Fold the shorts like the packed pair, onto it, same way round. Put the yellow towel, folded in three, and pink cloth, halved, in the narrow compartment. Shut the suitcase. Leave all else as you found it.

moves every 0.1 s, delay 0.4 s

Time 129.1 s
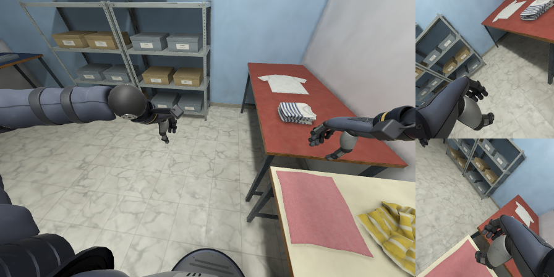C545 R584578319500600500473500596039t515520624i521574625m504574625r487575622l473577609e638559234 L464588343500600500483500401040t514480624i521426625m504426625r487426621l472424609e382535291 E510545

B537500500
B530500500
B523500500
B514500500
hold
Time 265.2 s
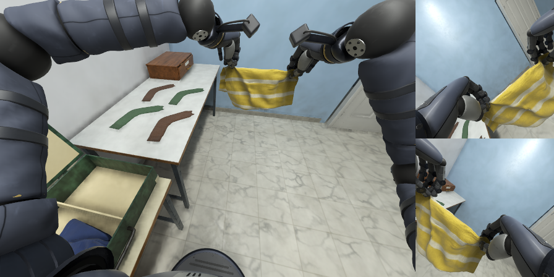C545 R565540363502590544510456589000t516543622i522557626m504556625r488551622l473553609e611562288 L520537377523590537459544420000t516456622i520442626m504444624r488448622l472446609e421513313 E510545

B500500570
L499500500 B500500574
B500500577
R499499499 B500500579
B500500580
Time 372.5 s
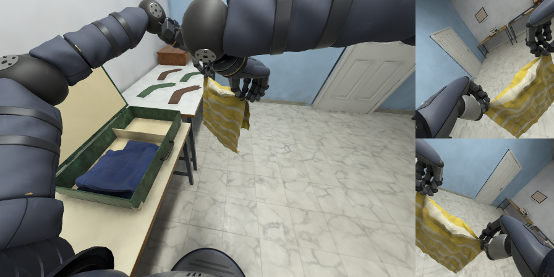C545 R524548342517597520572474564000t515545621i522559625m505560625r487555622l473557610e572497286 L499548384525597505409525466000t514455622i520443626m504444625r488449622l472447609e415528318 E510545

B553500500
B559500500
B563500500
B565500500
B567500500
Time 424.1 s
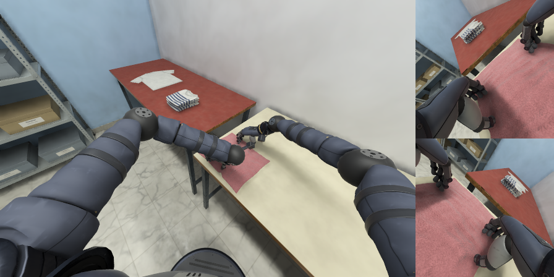C545 R551643383497600500422498563052t515513625i521580626m504581626r488580622l472582609e594572298 L513643352500600503552502414051t515487624i521420626m504420625r487419622l473418609e453562327 E510545

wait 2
Rt500502500i500499500m500498500r500499500l500499500 Lt501496500i500502500m500501500r500506500l500506500
Rt500504500i500497500m500496500r500497500l500497500 Lt501490499i500505499m500503499
R500501500500500501500t501507499m500498499r500494500l500494500 Lt501483498i500508499m500505499
Rt501504500i500497500m500496500r500497500l500498500 Lt502479497i500510499m500506499r500503500l500503500
Rt501503500i500498500m500498500r500494500l500494500 Lt501483497i500509499m500506499r500504500l500503500
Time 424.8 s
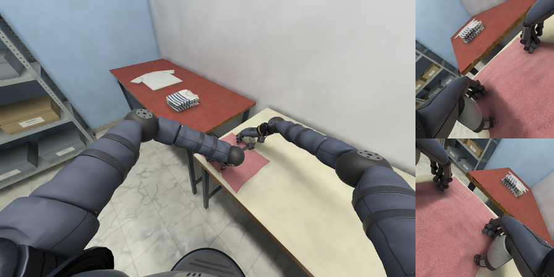C545 R551644383498600500422498563052t515513624i521580626m504581626r488580622l472582609e593572298 L513644352500600503552502414052t515486624i521420626m504420625r487420622l473418609e453563327 E510545

R500501500t501508499i500495499m500496499 L500501500501500500500t501488498i500508499m500507500r500506500l500505500
R500501500501500501500t500501500i500499500m500499500l500496500 Lt500497499m500506500r500506500l500506500
Rt500506500i500496500m500498500r500497500l500497500 L500501500501500501500t500502501r500505500l500506500
Rt499501500m500498500r499500500l500499500 Lt499506502i500499501m500501501r500502500l500502500
Rt500504500m500499500r499498500l500498500 Lt499511503i500496501m500499501r500498500l500498500
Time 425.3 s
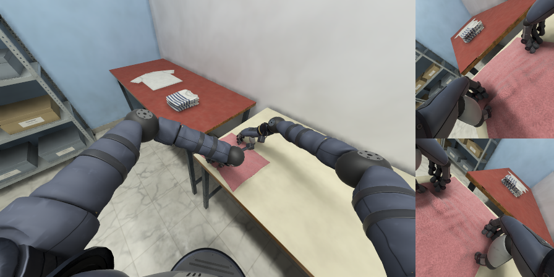C545 R551644383497600500422497563043t515518624i521576626m504576626r488574622l472576609e593573298 L513645352500600503552502414019t516464621i521432624m504427624r487428622l473426609e453563327 E510545

Rt501512498i500494499m500496499r500497500l500497500 Lt499513503i500494501m500498501r500496500l500495500
Rt500502500i500498500m500499500 L500501500t499512502i500495501m500497501r500496500
Rt500507498i500495499m500497499r500497500l500497500 Lt499511502
Rt499493501i500503500m500500501r500503500l500503500 Lt500510501
Rt499492502l500504500 Lt500510501
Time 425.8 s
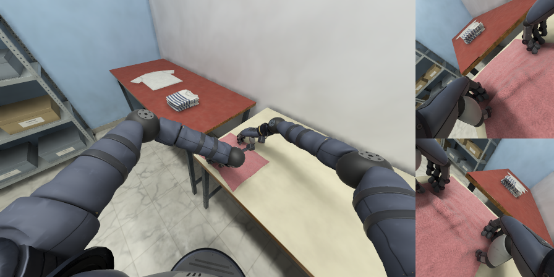C545 R551644383496600501422496563034t515523624i521571625m504573625r487570622l472572609e594573298 L513645352499600504552504414020t516468623i521433625m504431625r487432622l472430609e454563327 E510545

Rt499492502 Lt500509501
R501501500t500494501
hold
Lt501505501
Rt500501500i500498500m500498499r500499500l500498500 Lt501500501i500502500m500502500r500502500l500502500
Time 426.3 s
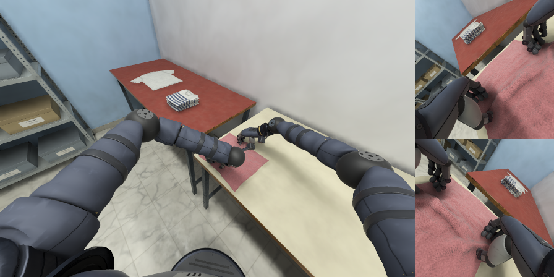C545 R551644383496600501422496563031t515525624i521570625m504571626r488570622l472573609e594573298 L513644352500600504552504414033t515477624i521429625m504429625r487429622l472427609e454563327 E510545

Rt500506499i500499500r500495500l500495500 Lt501497500r500506500l500506500
Rt500504500i500499501m500497500r500497500l500497500 L500503499t500498500i500503500m500503500r500503500l500503500
R500502500501500501500m500499500r500496500l500496500 L500503500501500501500t500497500m500501500r500505500l500505500
Rt501508499i500496500m500498500r500497500e502499499 Lt501491498i500505499m500502499r500504500l500504500
Rt500501500i500498500m500499500l500497500 Lt501496500i500502500m500503500r500501500l500501500
R500502501500500501500t501506499i500496499m500498500r500497500l500497500 L499503501501500501500t501499500i500501500m500501500r500503500l500503500
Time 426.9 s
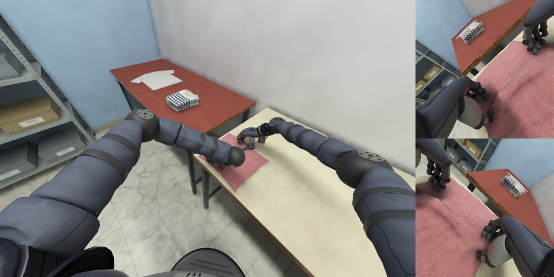C545 R551644383496600501422496563030t515525624i521570625m504569625r488568622l472570609e594573298 L513644352500600504552503414031t515477624i521431625m504431625r487432622l472430609e454563327 E510545

Rt500500501i500496500m500497500r500499500l500499500 Lt501495499i500503499m500502499
R500502500501500501500t500501500i500498500m500499500r500498500l500498500 L499503500501499501500t500498501i500504500m500505500e502497500
Rt500507498i500495499m500498499r500497500l500497500 Lm500504500
Rt499500500i500499500m499500500 L499502501501500500500t500499501m500503501
Rt500506499i500496499m500498500r500497500l500497500 L499503501t500498500m500501500r500504500l500504500
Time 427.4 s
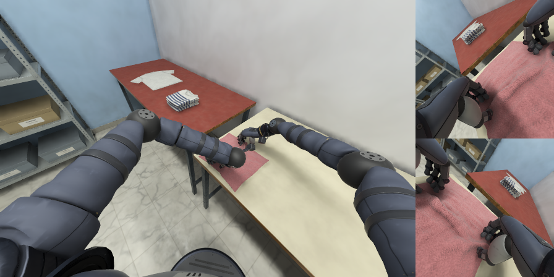C545 R551644383495600502422495563022t515530624i521566625m504567625r488564622l472566609e595573298 L513644352499600505551505414023t515472623i521434625m504433625r487436622l472434609e454563327 E510545

Rt501511497i500494498m500497499 Lt501492498i500505499m500502499r500505500l500505500
Rt502516494i500491497m500495498 Lt502486496i500508498m500504499
Rt501513495m500496499r500499500l500499500 Lm500503499
Rt501507498r500499500l500499500 Lt499507502i500496501m500499501r500495500l501495500
Lt499511503i500493501m500497501
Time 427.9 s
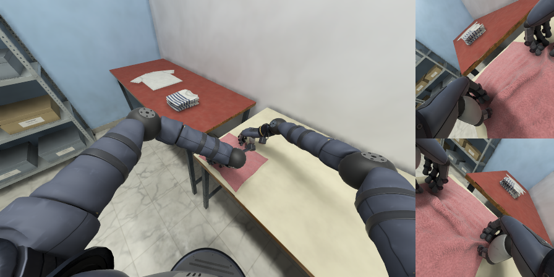C545 R551644383494600503422494563013t515535623i521561625m504564625r488560622l472562609e595573297 L513644352499600506552506415015t515468624i521438625m504438625r487440622l472438609e455562327 E510545

Rt500505499m500498500r500498500l500499500 Lt498512504i500493502l500496500
Rt500503499i500496499l500498500 Lt499511503i500498501m500497501
Rt500499500i500498500m500499500r500498500 Lm500499500
Rt499497501i500499500 Lt499510502m500501500
Rt499496502i500500501m500500501l500499500 Lm500501500
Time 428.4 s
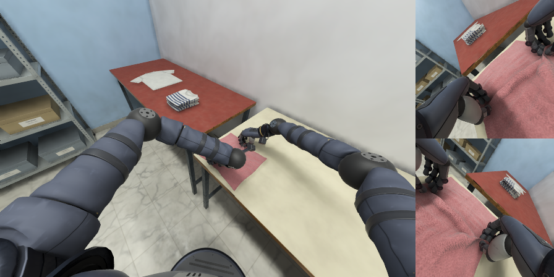C545 R551644383494600503422494563001t516543621i521558624m504561624r488559622l472561609e595573297 L513644352499600507552507415010t515464623i521439625m504439625r487438622l473436609e455562327 E510545

Rt499496502i500501501m500501501
Rt500496502r500499500l500499500 Lt500509502
Rr500498500l500498500
Rm500499500
Rt499493501i500504501m500501500r500507500l500507500
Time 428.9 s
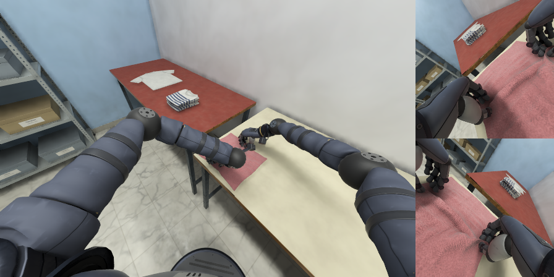C545 R551644383494600503422494563004t516540622i521558624m504560625r488556622l472559609e595573297 L513644352499600507552506415015t514468624i521438626m504438625r487437622l472436609e455561327 E510545

Rt499492501i500503501r500507500l500507500 L500504499500500501500t501508501
Rt499492501m500501500 L500504499501500502500
R501502500501500501500t500494501r500501500l500501500 L500505499503500502500
R501502500t500495501m500499500 L501505498504500502500t500506501
Rt500499501i500498500m500498500r500498500l500498500 L501505498503500502500t501502500i500502500r500503500l500502500
R501502501500500501500t501503500i500496499m500499500r500494500l500494500 L500505499502500502500t501495499i500504499m500502500r500507500l500506500
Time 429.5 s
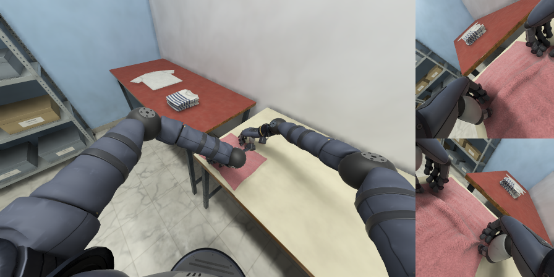C545 R551644383494600503422494563012t515534624i521561626m504562625r488561622l472563609e595573297 L513644353498600507552507415016t515469625i521438626m504438625r487437622l472436609e455561327 E510545

Rt500501500i500497499m500498500r500498500l500498500 Lt501490497i500506498m500503499
R500503501501500501500t500503499i500497499m500499500r500495500l500495500 L499505500501500501500t502485495i500507497m500504498
Rt501508498i499496499m500498499 L499504501502500501500t502486496i500507498l500502500
R500502500501500501500t500499500i500501500m501500500r500498500l500498500 Lt501488496i499506498m500503499
Rt500503500i500499500m500499500r500498500l500499500 L500501501501500501500i499505498
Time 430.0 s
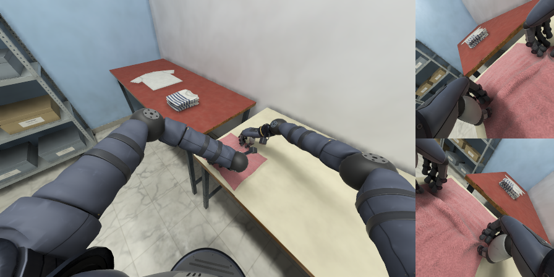C545 R551644383493600504422492562011t515534624i521558625m504560625r488558622l472560610e596573297 L513644352495599512551513415012t515467624i521441625m504439625r487442622l472440610e458562327 E510545

R501501500501500502500t501508497i500496498m500497499l500499500 Lt501493497i499506498m500503499r500501500l501501500
Rt502515494i499492497m500495498 L500501500501500501500t501493497i500507497r500502500l501502500
R500501500i499492497m500495498l500498500 Li500507498
R500501500501500501500 L500501500501500500500i500508498m500502500
R500501500
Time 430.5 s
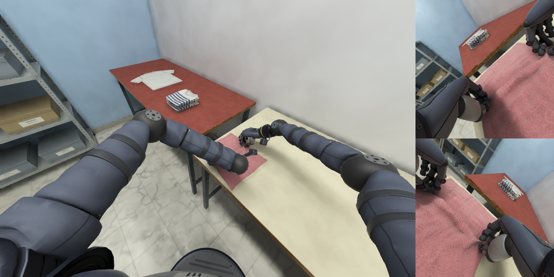C545 R551644383491599505422490562004t515539623i521556625m504559625r488554622l472557610e596574296 L513645352493599514551516415000t515454620i520445624m504443624r487444622l472443610e459563326 E510545

Rr500499500 Lt502493497m500502500r500501500l500501500
Li499508497
Rt501513495i500491497 Lt502492498m500502500r500502500l500501500
Lt502492497
Ll500501500
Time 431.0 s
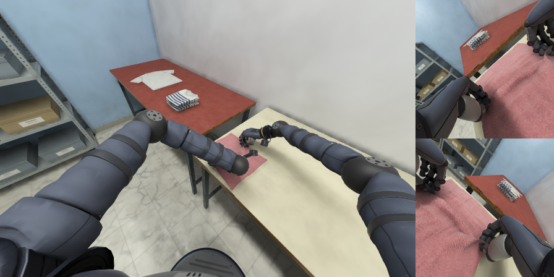C545 R551644383489599507423487562000t516541622i520556624m504557624r488554622l472555610e597575295 L513645352493598516551517416000t515453620i521445625m504445623r487446622l473444610e459563326 E510545

Rm500496499 Lt503491496i500509496m500503499r500501500l500502500
Rr500499500l500499500
hold
Ri500491497m501496498 Li499509497
Rt501514495 L500501500
L500500500t502495499i499507498m500501500r500499500l500498500
Ri499490497m500496499 L500499500t501505502i499501499m500497501r500495500l500495500
Rm500495498r500499500 L500498500t500511503i500496500m500495501r500492500l499492500
Rt501514494l500499500 L500497501t500513503i500496500m500495501r500493500l500493500
Rt501515494i499490496m500494498 L500496501t500514503i500494501m500494501r500494500l500493500
L500496500t500512502r500496500
Rr500499499 L500496500499500500500t500511501i500494500m500494500r500494500l500494500
